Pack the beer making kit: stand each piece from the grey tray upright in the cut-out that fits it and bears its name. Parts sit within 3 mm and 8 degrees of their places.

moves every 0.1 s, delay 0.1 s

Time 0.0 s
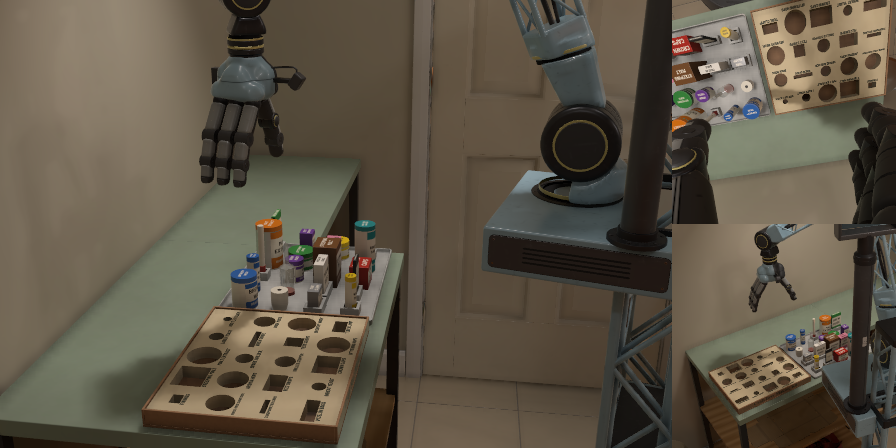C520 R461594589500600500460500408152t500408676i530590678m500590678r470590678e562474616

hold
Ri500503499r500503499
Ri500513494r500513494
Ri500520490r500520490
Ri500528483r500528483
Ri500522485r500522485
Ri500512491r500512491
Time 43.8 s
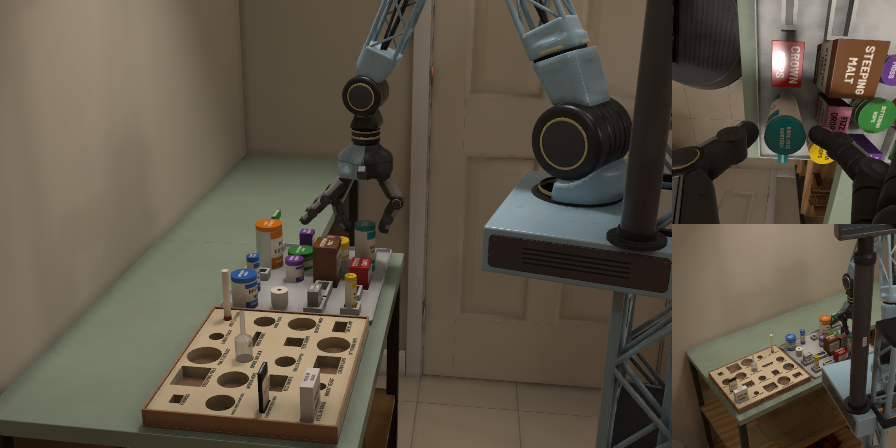C520 R513650661500600500401500517054t500460676i530624657m500538678r470624657e564478643

Rt500507500m500493500
Rt500510500m500490500
Rt500502500m500497500
Rt500504499i500498502m500494498r500498502
Rt500506498i500494505m500489497r500494505
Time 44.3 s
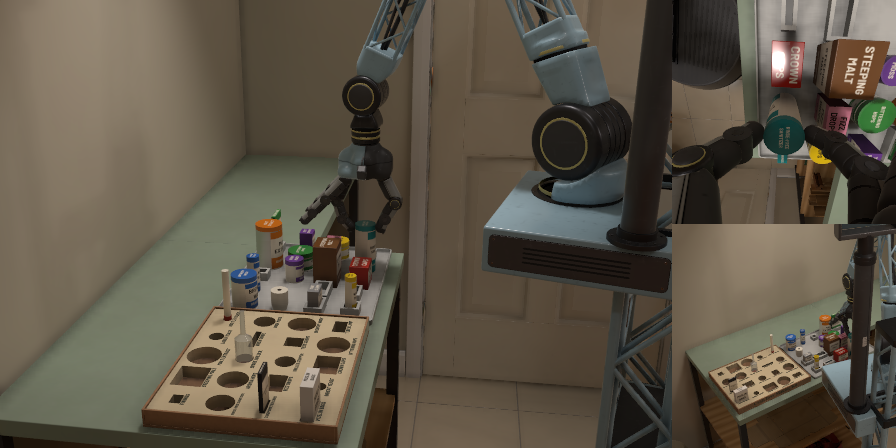C520 R513650661500600500401500517042t500466676i530624657m500532678r470624657e564478643

R500495500t500507498i500491508m500488497r500491508
R500486500t500509498i500492507m500488497r500492507
R499470498i500492506m500488497r500492506
R497453494i500492506r500492506
R492447482
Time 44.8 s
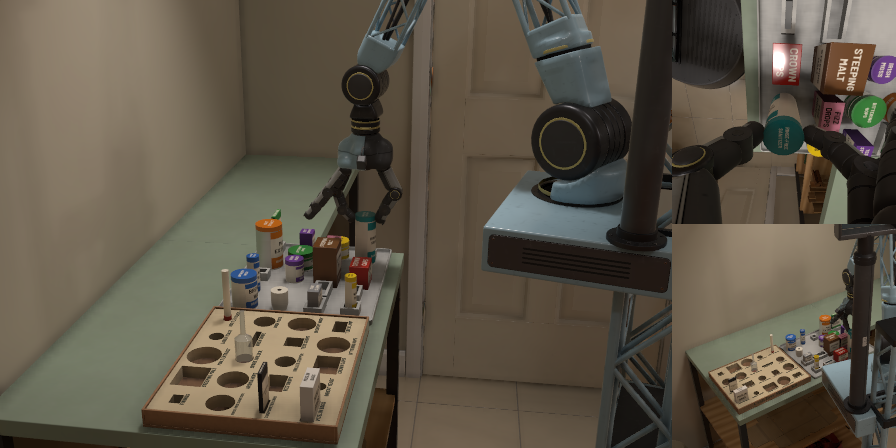C520 R513645661500600500401500517039t500467675i530614666m500529677r470614666e569476640

R484453464i500498501r500498501
R477468448
R473481440
R473491437i500497502r500497502e492500488
R472495436i500495503r500495503e487502492
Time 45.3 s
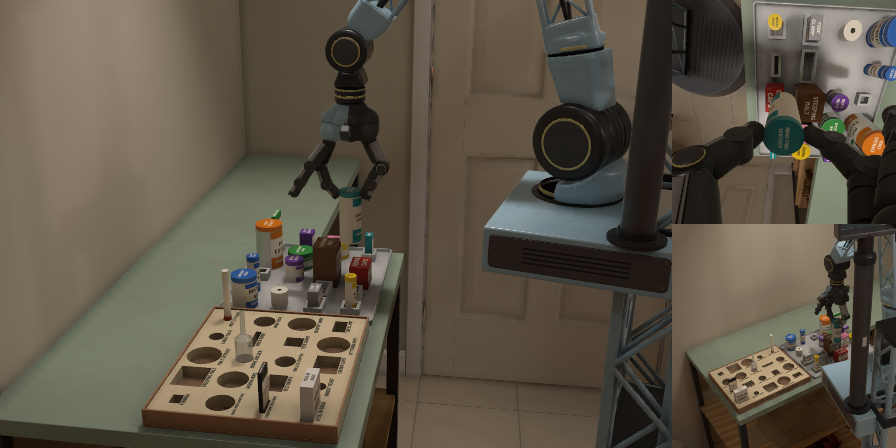C520 R503625639500600501401500517039t500468675i530608670m500530678r470608670e579469624

R472497436
R472497435i500498501r500498501
R472497436i500498501r500498501
R472496436
R472496436
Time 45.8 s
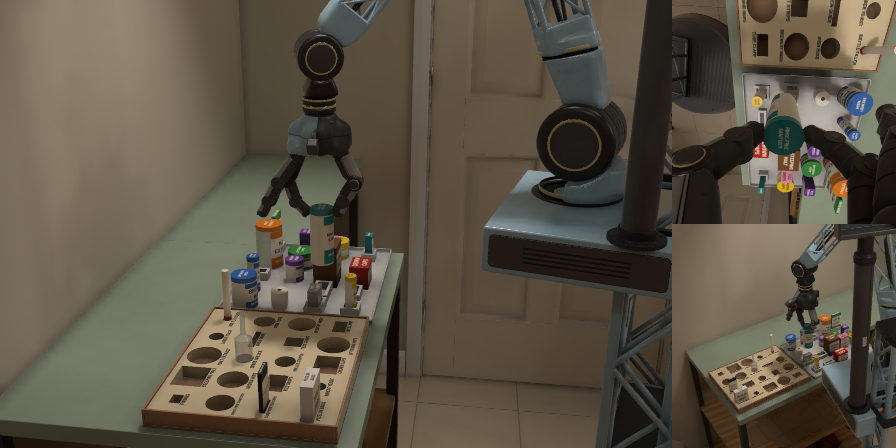C520 R489623607500600501401500517039t500468675i530602673m500530678r470602673e571471619

R472496436
R472497436i500498501r500498501
R472496436
R473496436
R473496437e468515484
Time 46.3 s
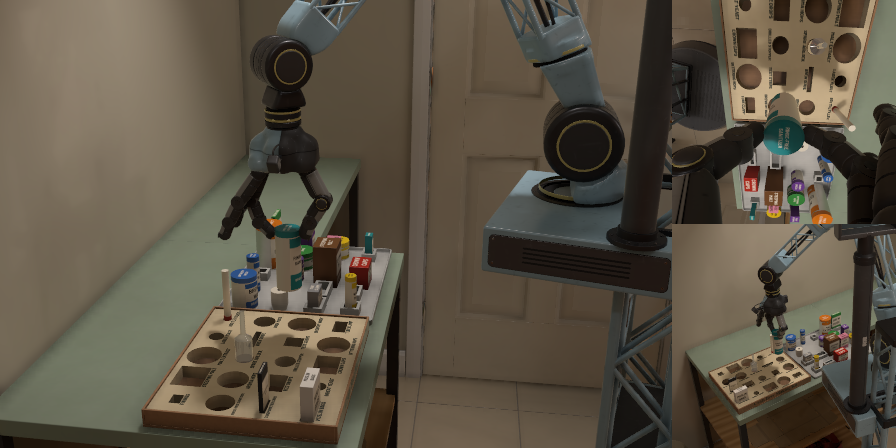C520 R475621575500600501401500517039t500468675i530601674m500530678r470601674e556476612

R473497437e466517482
R472497437e466519479
R472501436
R473507437
R475519442
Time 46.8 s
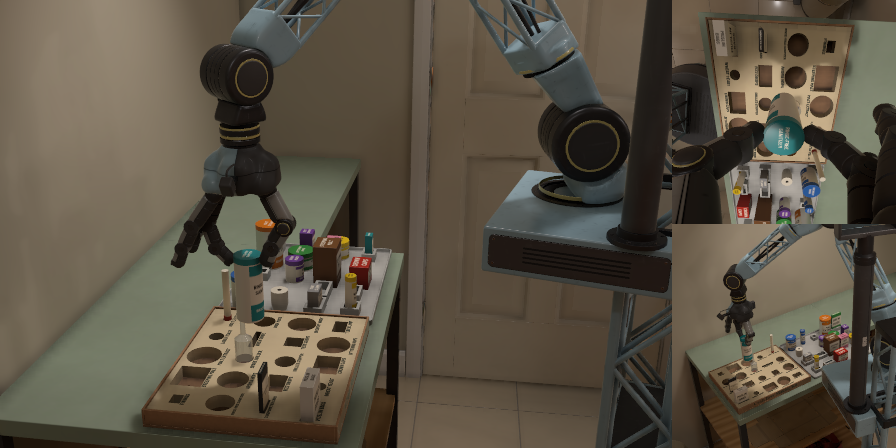C520 R462621543501600501401500517039t500468675i530600674m500530678r470600674e539485602

R478531449
R484539462
R490541478
R495535491
R498524498
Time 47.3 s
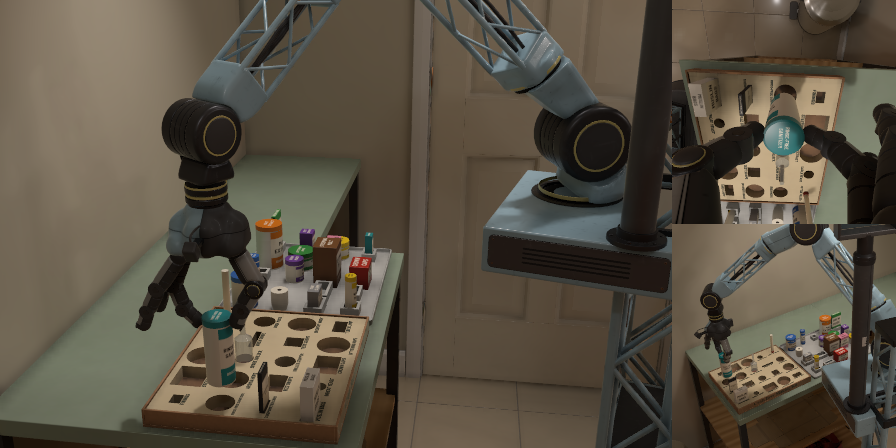C520 R453637523501600501401501517039t500468675i530600674m500530678r470600674e522499588

R500512500
R501505501
hold
R500500501
hold
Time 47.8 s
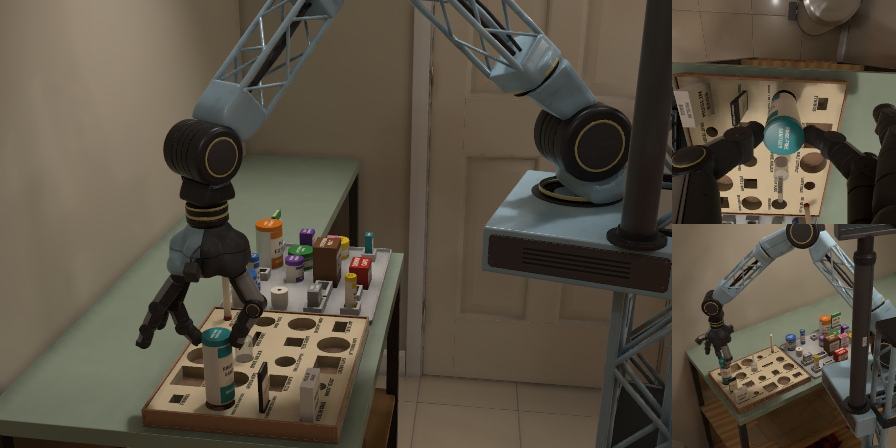C520 R453642522500600500401500517039t500468675i530600674m500530678r470600674e519503586

hold
R500500500
R499502499
R499504499
R500505499
R500506500
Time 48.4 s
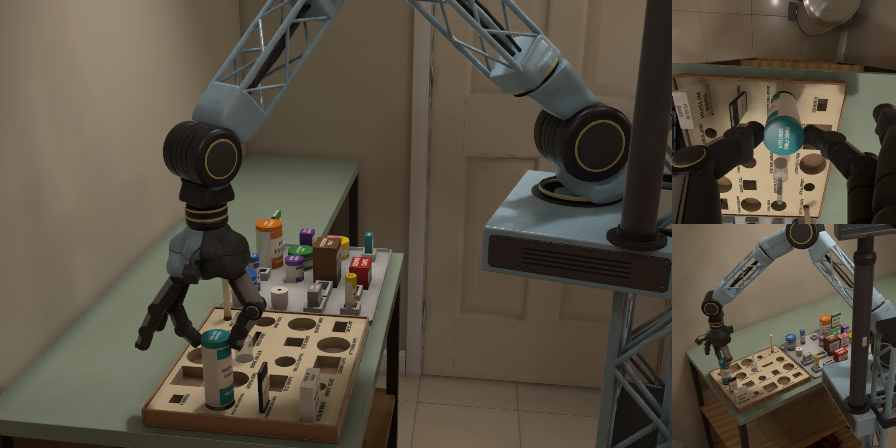C520 R453643522500600500401500517039t500468675i530600674m500530678r470600674e519503586

R501506501
R500506501
R501505501
R500505500e496505501
R500506500e496505501
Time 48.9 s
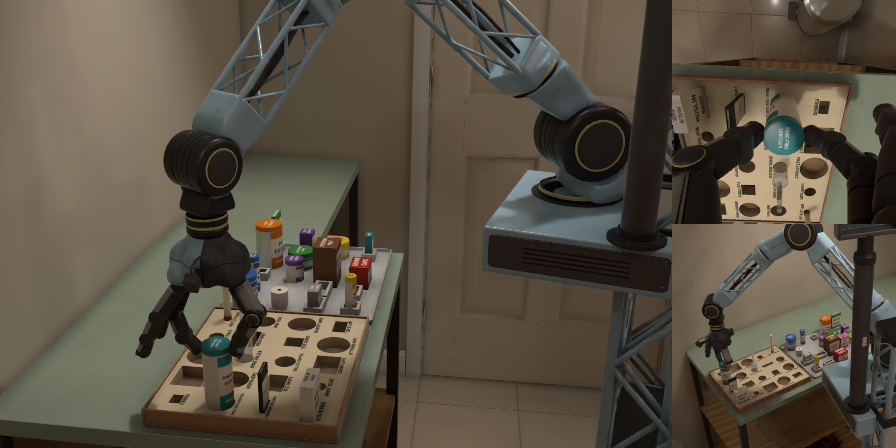C520 R453646522500600500401500517039t500468675i530600674m500530678r470600674e518504585

R500506500e496504500
R500504500
hold
hold
hold
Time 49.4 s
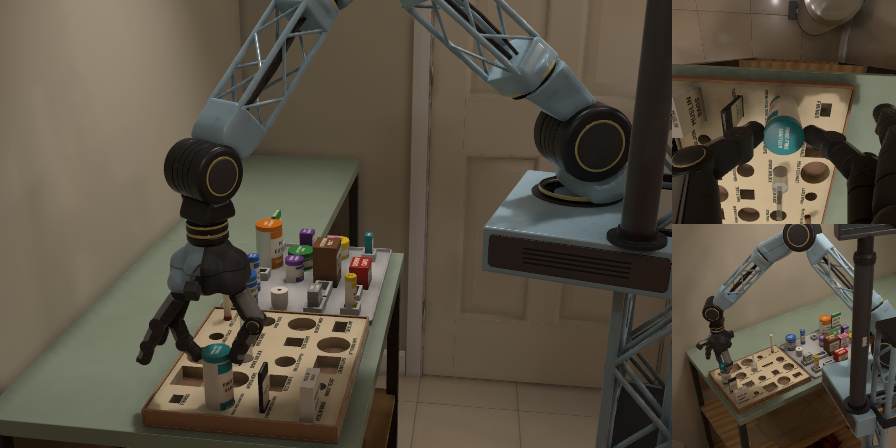C520 R453649522500600500401500517039t500468675i530600674m500530678r470600674e516506585

hold
Rt500507499i500499500m500490498r500499500
R501501500t500503499m500496499
Rt500499500i500501500m500500499r500501500
R500501500i500501500m500501500r500501500
Rt500499500
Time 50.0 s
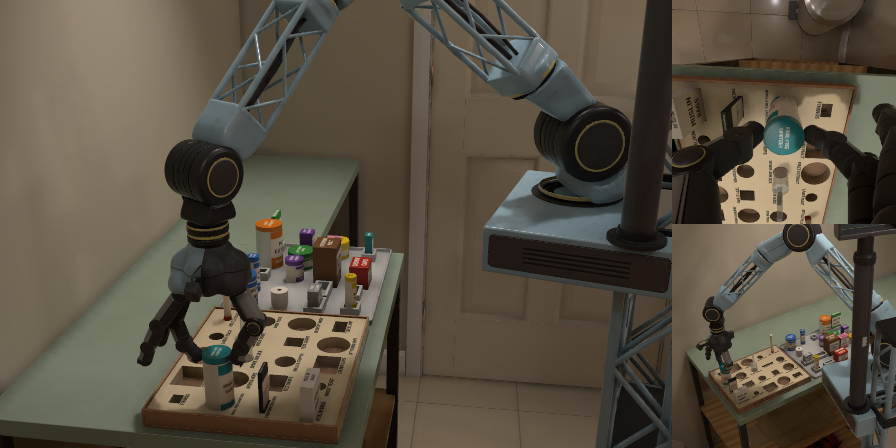C520 R453650522500600500401500517041t500467676i530601674m500531678r470601674e516506585

R500501501t500499500m500501500
R501500501t500497500m500502500
R500498500t500496500m500503500
R500490500
R500481501i500512493m500502500r500512493
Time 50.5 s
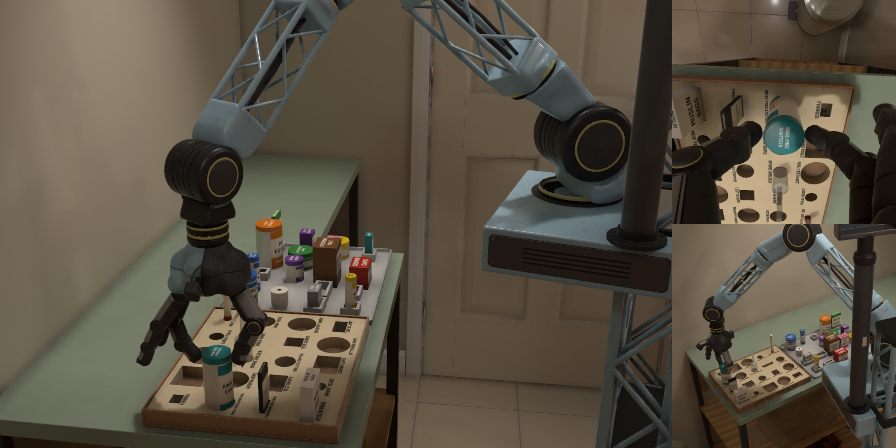C520 R453649522500600500401500517047t500464676i530600674m500534678r470600674e516506585

R501465507i500513491r500513491
R501454516i500512492m500501500r500512492
R501455533i500513490m500501500r500513490
R501468549i500514489r500514489
R501485560i500511491r500511491
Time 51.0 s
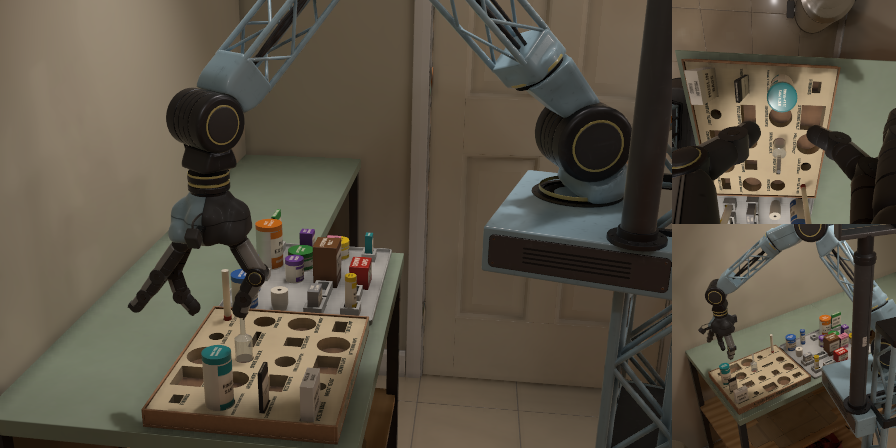C520 R453633528499600500401499517050t500462676i530613667m500535678r470613667e524497591

R502497564i500505496r500505496e512488534
R502507565i500503497r500503497e508493533
R501512565e505496531
R501515564e504498529
R502515564e503499528
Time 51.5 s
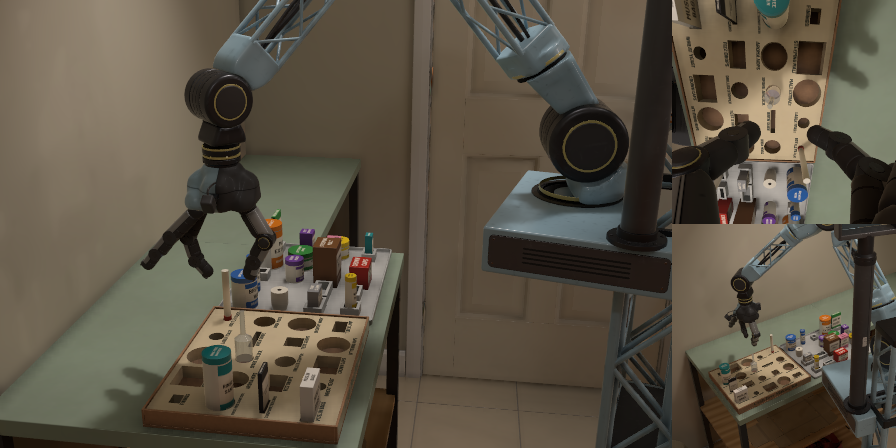C520 R454632562500600500401500517050t500462676i530624658m500536678r470624658e531490608

R502515564e503500528
R502515564e503501528
R502515564e502502528
R502515564e502504529
R501515564e501505529
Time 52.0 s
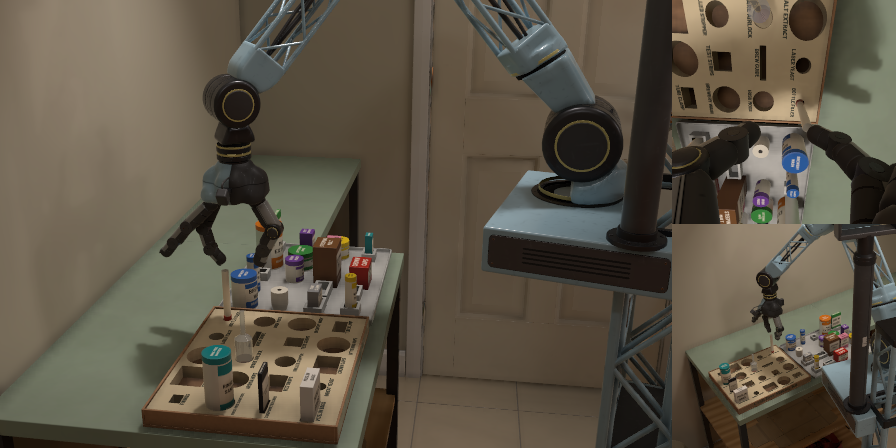C520 R454640594500600500401500517050t500462676i530625657m500536678r470625657e533490622

R501516563e501507530
R501515562
R502514560
R502512552
R501510542
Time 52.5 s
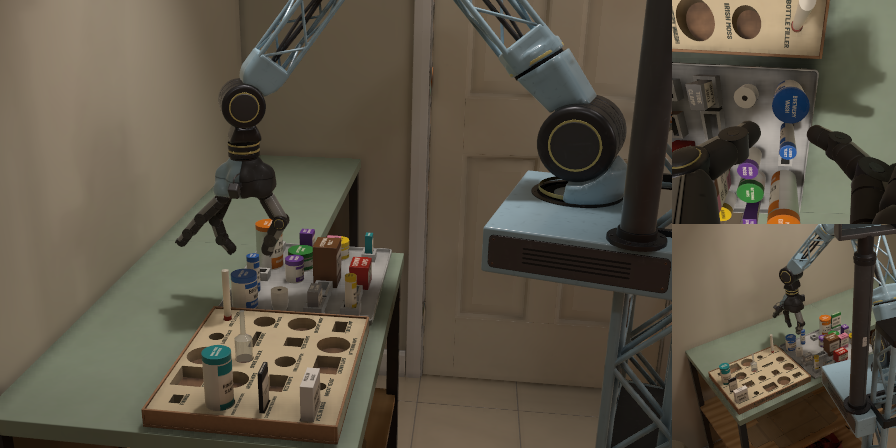C520 R455647625500600500401500517050t500462676i530625657m500536678r470625657e533494637

R501507529
R500504518
R501502508
hold
hold
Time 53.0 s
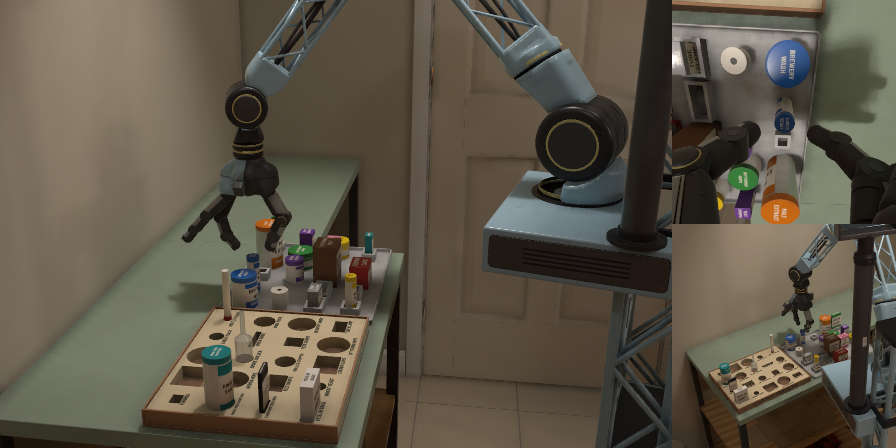C520 R455650636500600500401500517050t500462676i530625657m500536678r470625657e534496644

hold
R499508499t500501500m500499500
R499517498t500505500m500495500
R499521498
R500516499m500495500
R501508500t500500501m500499500
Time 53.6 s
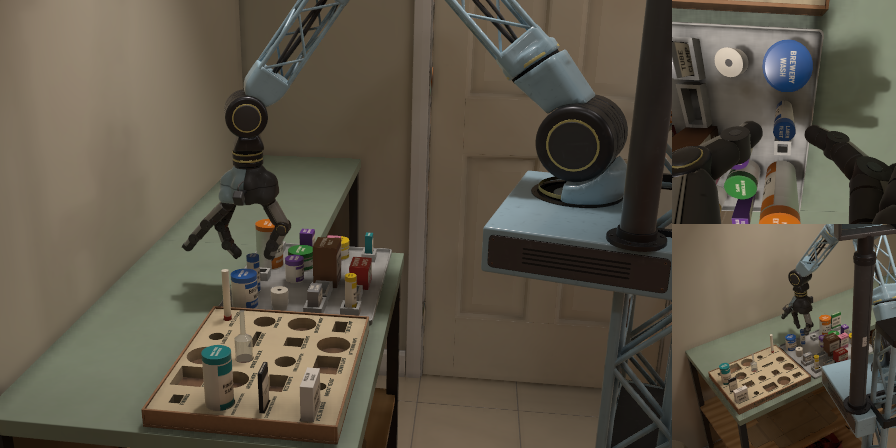C520 R455655636500600500401500517044t500465676i530625657m500532678r470625657e530499644

Rt500503500i500498502m500495499r500498502
R500500500t500501500i500501500m500499500r500501500
Rm500499500
Rt500505499i500498502m500494499r500498502
Rt500504500i500499500m500498500r500499500
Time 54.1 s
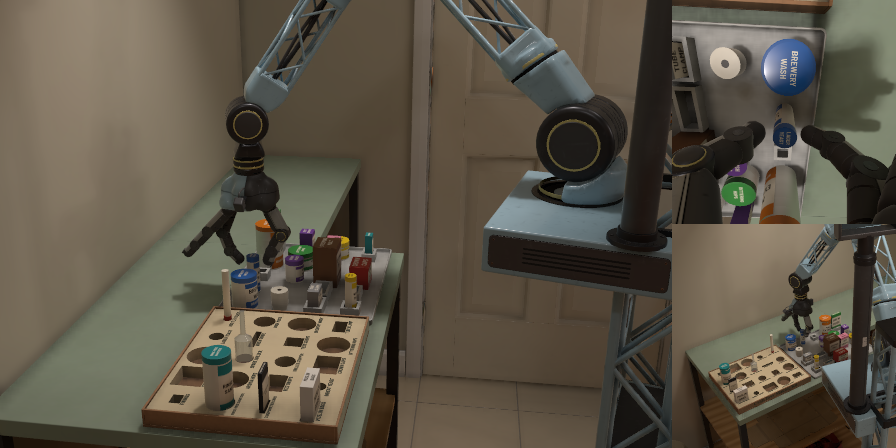C520 R455657636500600500401500517038t500467676i530625657m500529678r470625657e529500644

Rt500506500m500495500
Rt500508500i500502498m500494501r500502498
Rm500495500
Rt500503499i500504497m500496499r500504497
Rt500505498i500499500m500492497r500499500
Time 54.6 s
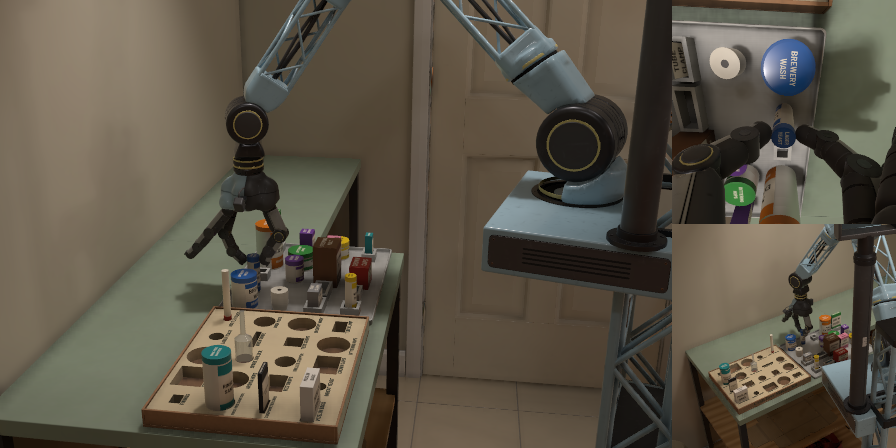C520 R455657636500600500401500517025t500475676i530620661m500523678r470620661e529500644

Rt500507497i500494505m500487495r500494505
Ri500492506m500488496r500492506
R500496500t500507498i500492506r500492506
R500488500i500492506r500492506
R500473498i500492505r500492505
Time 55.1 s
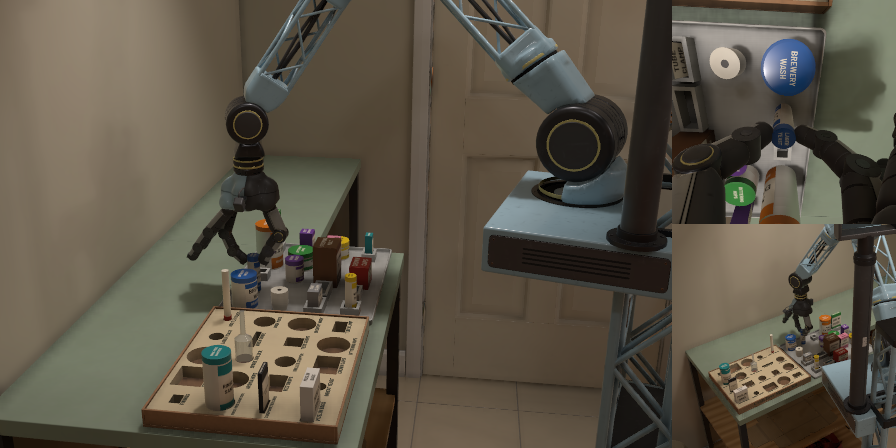C520 R455657636500600500401500517021t500477675i530614665m500521677r470614665e529499644

R499457494i500492505r500492505e522480496
R497448484i500493504r500493504e525477490
R495447472i500492504r500492504
R492454460
R490462451i500494503r500494503
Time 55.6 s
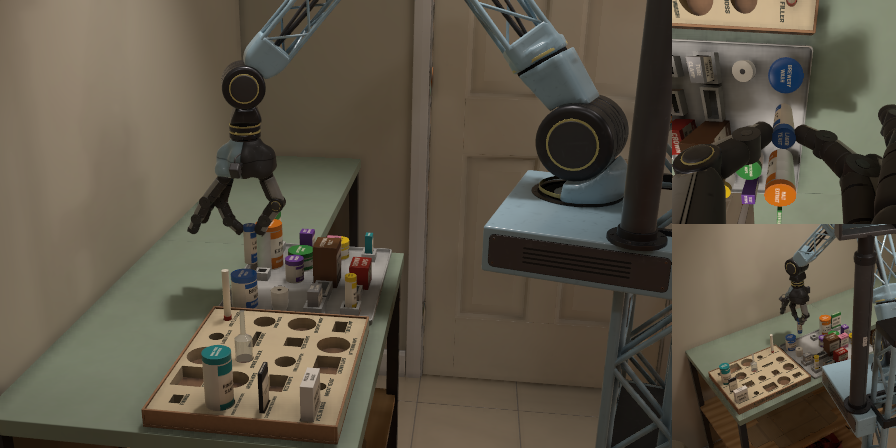C520 R454640632499600500401499517021t500477675i530605672m500521677r470605672e539490640

R489472445i500494503r500494503
R489479442
R489486440
R489492439
R489503440e480510480
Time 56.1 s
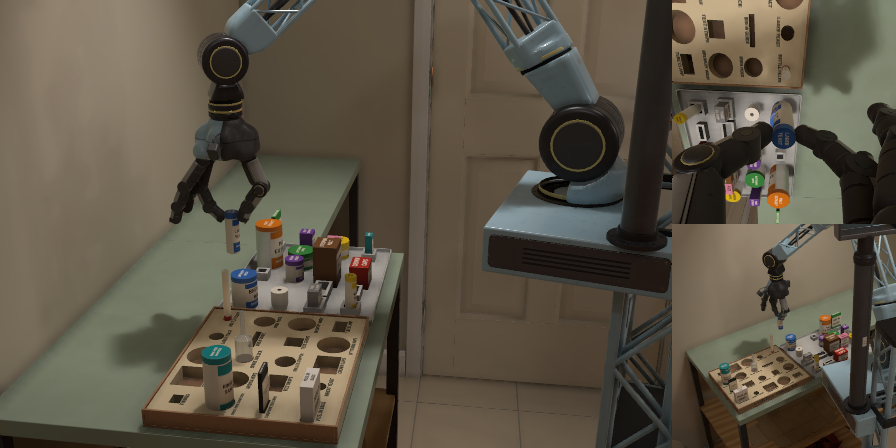C520 R449623603500600500401500517021t500477675i530595676m500521677r470595676e540486627

R489516443
R491532455
R494546470
R497551485
R499547495
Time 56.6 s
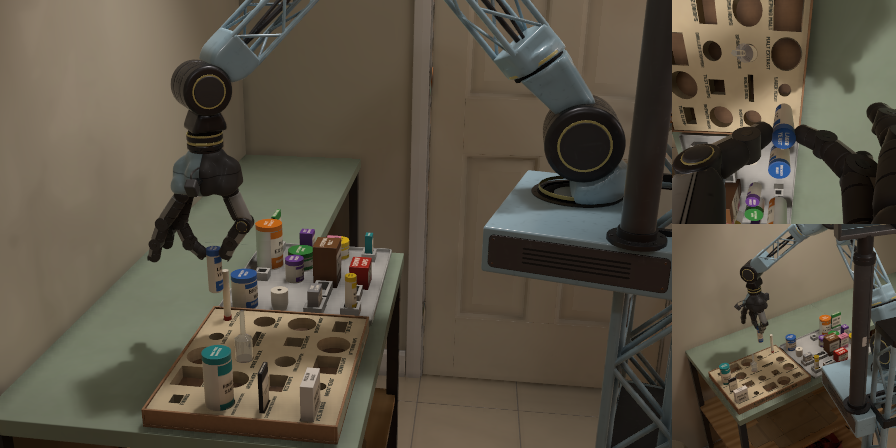C520 R444634578500600500401500517021t500477675i530595676m500521677r470595676e527494617

R500534500
R501521501
R501511501
R501505501
R500502500
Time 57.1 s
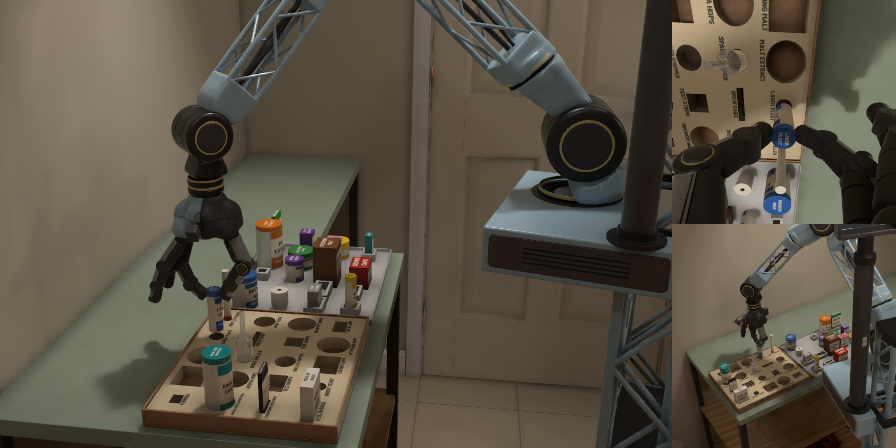C520 R444649577500600500401500517021t500477675i530595676m500521677r470595676e519501615

hold
hold
hold
R500501500
R500503499
R500505499
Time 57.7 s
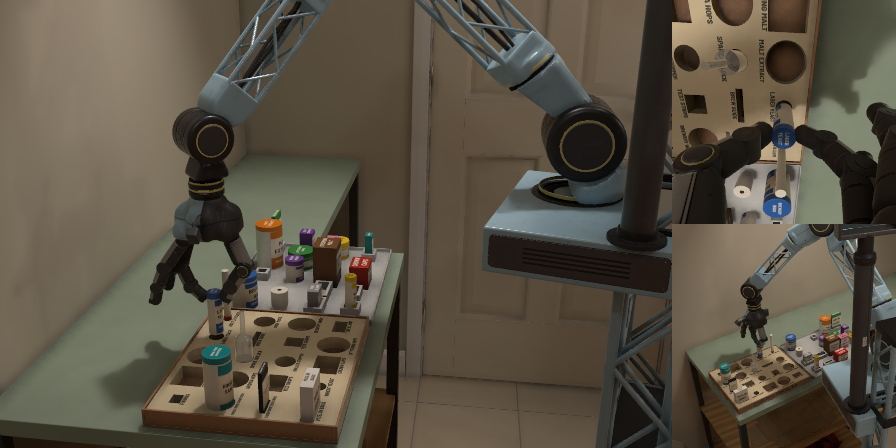C520 R444650576500600500401500517021t500477675i530595676m500521677r470595676e519501615

R500505499
R500506500
R500506501
R500506501
R500505500
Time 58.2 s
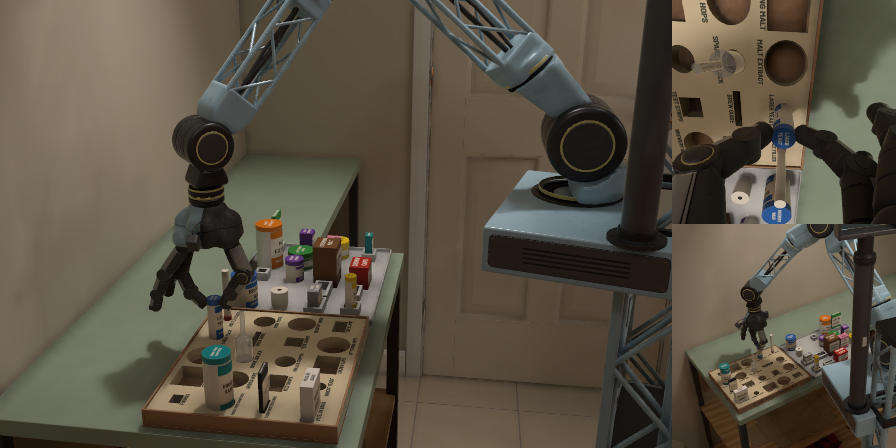C520 R444653576500600500401500517021t500477675i530595676m500521677r470595676e517503614

R500505499
R500506499
R500506500
R501505500
hold
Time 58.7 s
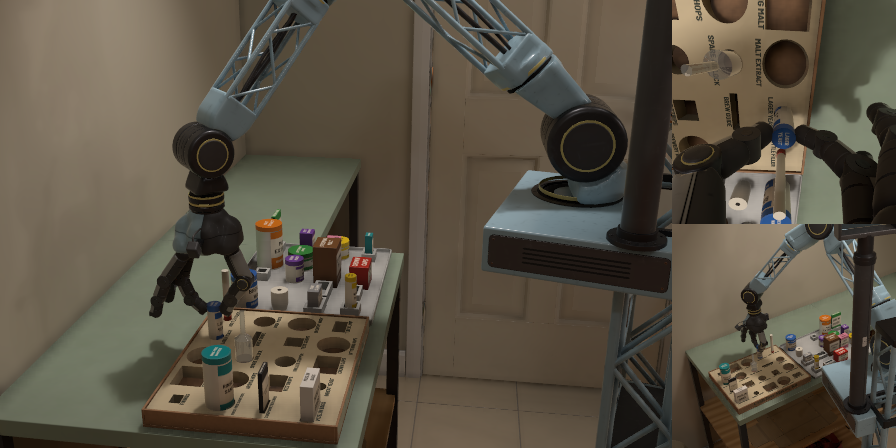C520 R444656576500600500401500517021t500477675i530595676m500521677r470595676e516504614

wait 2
R500500500t500505499m500492498
R500501500t500502499m500497499
Rt500499500m500501500
R500501501
R500501501t500499500
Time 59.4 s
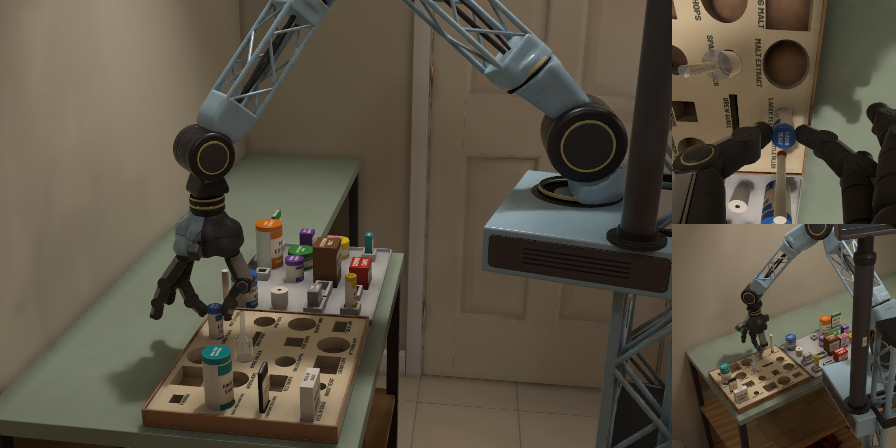C520 R444657576500600500401500517022t500476675i530595676m500522678r470595676e515505614

R500501500t500499500m500501500
Rt500497500m500502500
R500498500t500497500m500503500
R500490501i500507497r500507497
R501480503i500517491m500502500r500517491e510491506
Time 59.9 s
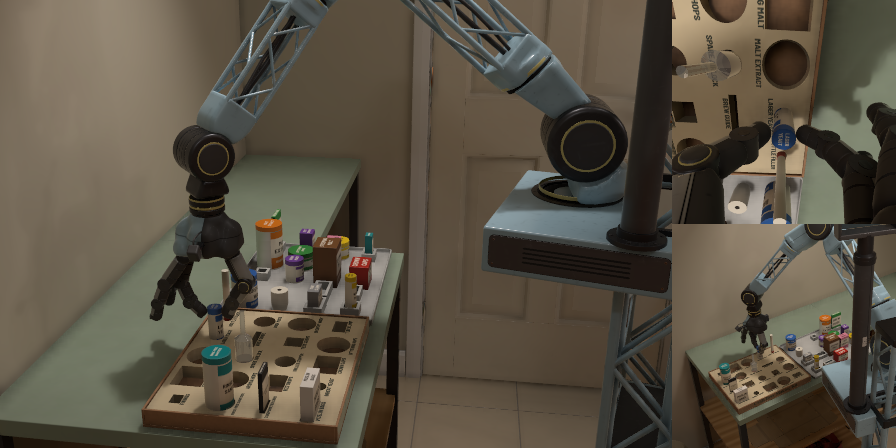C520 R444657576500600500401500517027t500473675i530595676m500524678r470595676e515505614

R503466513t500499500i500518489m500502500r500519489e519483513
R505459526i500515490r500515490e526477519
R508465545t500499500i500513490r500512491e528477525
R511479559i500511491r500511491e524483530
R512493567i500508493e520490533
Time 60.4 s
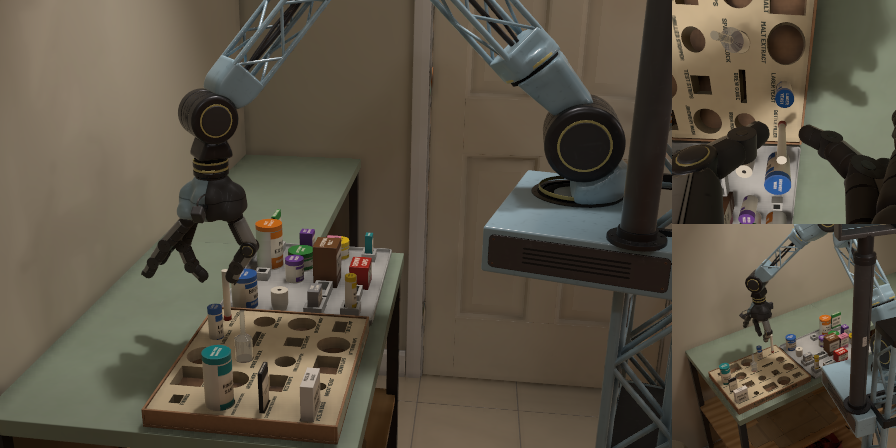C520 R446642585499600500401499517032t500472675i530616664m500527678r470616664e525496620

R512499568
R513503568r500502498
R512504568
R512504568
R512503568
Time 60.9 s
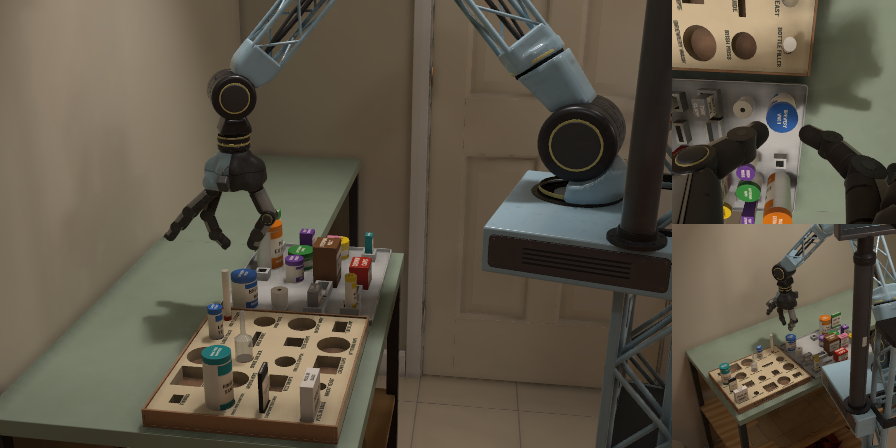C520 R452641619500600500401500517032t500471675i530624657m500527678r470624657e534493636

R513503568e514502532
R513504568e514504532
R513504568e513505531
R512504567e513506530
R512503566e512507530
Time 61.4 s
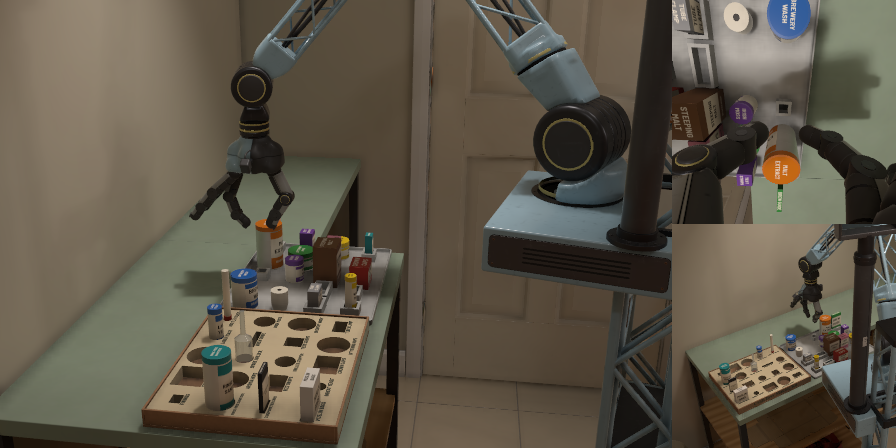C520 R458643653500600500401500517032t500471675i530624657m500527678r470624657e541494652

R512503563e512508528
R510502555
R509502544
R505502530
R503501519
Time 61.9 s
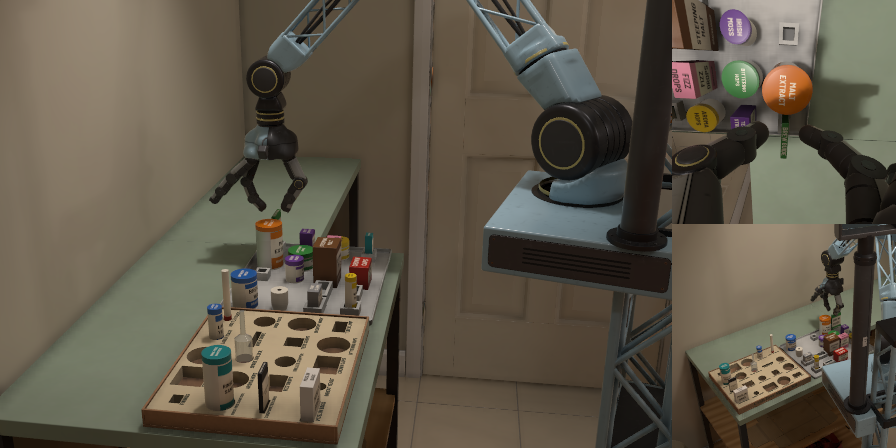C520 R463645682500600500401500517032t500471675i530624657m500527678r470624657e547498665

hold
R501500503
hold
hold
hold
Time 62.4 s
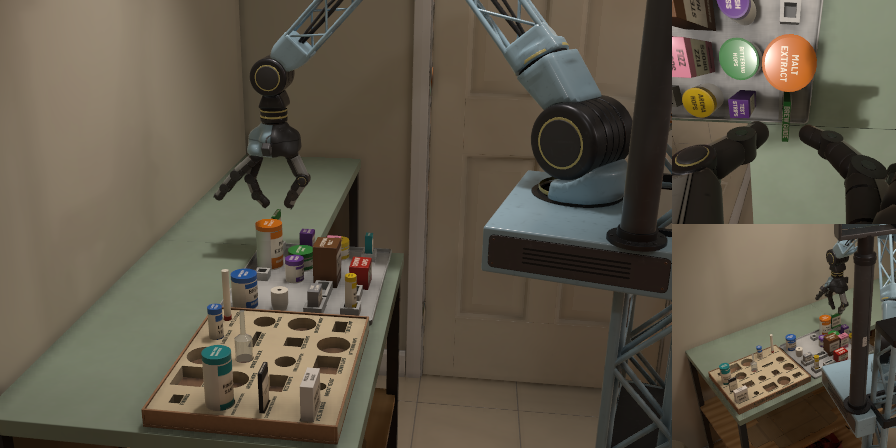C520 R464645687500600500401500517032t500471675i530624657m500527678r470624657e548498667

R499508499t500502500m500497500
R498517498t500504500m500496500
R498521498
R499517500t500504500m500496500
Rt500501500m500500501
R501503500t500502500i500499501m500496499r500499501
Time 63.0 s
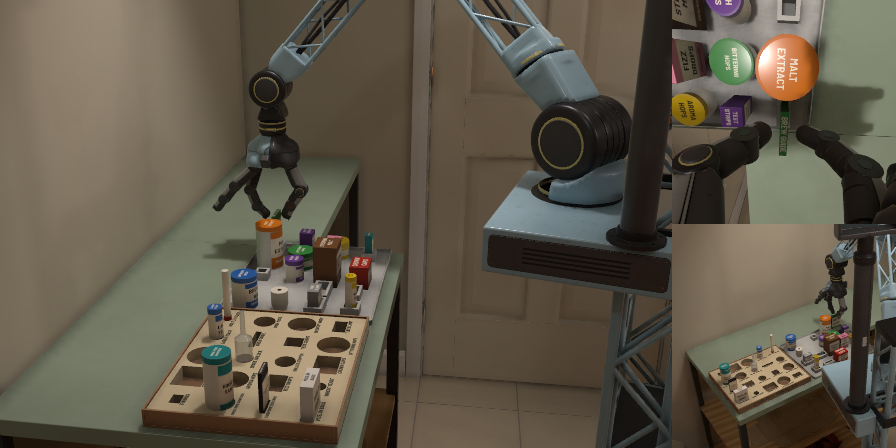C520 R463652687500600500401500517025t500475675i530624657m500523678r470624657e544502669

R500500500t500500501i500501500m500499500r500501500
hold
Rt500503499i500498502m500495499r500498502
Rt500503500i500499500m500498500r500499501
Rt500505500m500496501
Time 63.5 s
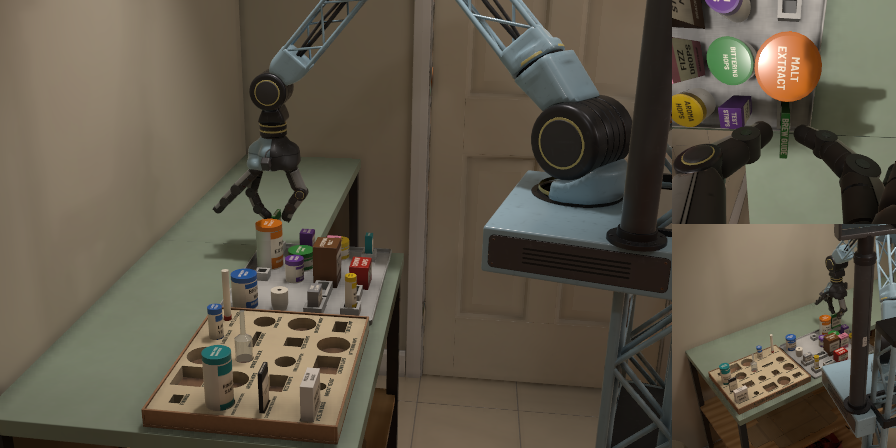C520 R463653687500600500401500517022t500476676i530625656m500521678r470625657e544502669

Rm500497501r500501499
Rt500504500m500496500
Rt500505500i500501500m500494500
Rt500505500m500495500
Rt500505500m500495500
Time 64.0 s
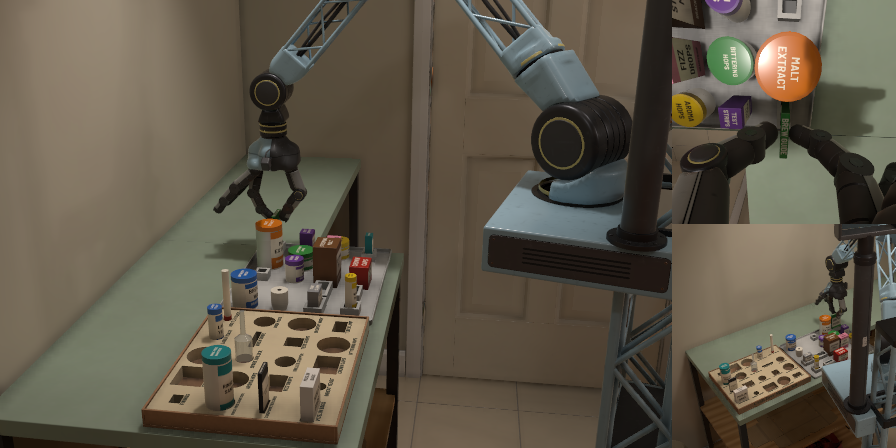C520 R463653687500600500401500517010t500482676i530625656m500515678r470623658e544502669

Rt500501500m500498499
Rt500503498i500497502m500492496r500500499
Rt500506497i500494505m500488494r500496503
R500495500t500508496i500493506m500487494r500492506
R500487500i500492506r500493506
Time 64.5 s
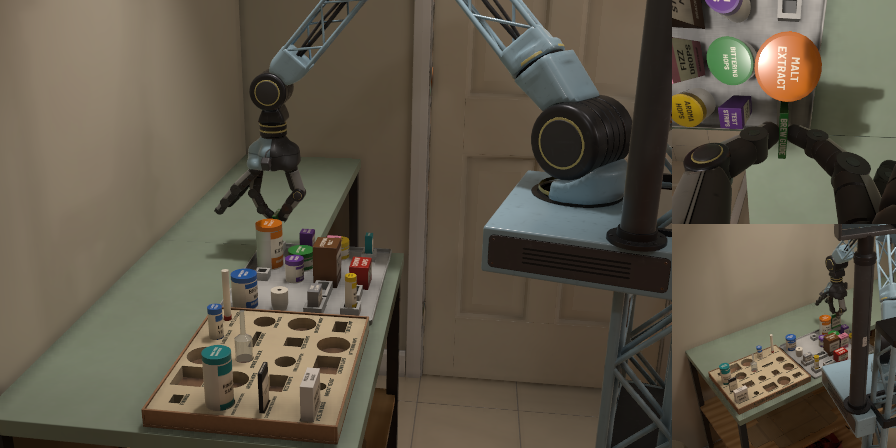C520 R463653687500600500401500517004t500484676i530621660m500512678r470617663e544502669

R500471500i500492506r500495503
R500455500i500492506r500498501
R500441499i500492505r500497502e525475486
R500435496i500492505r500493504e527475484
R500443483i500492505
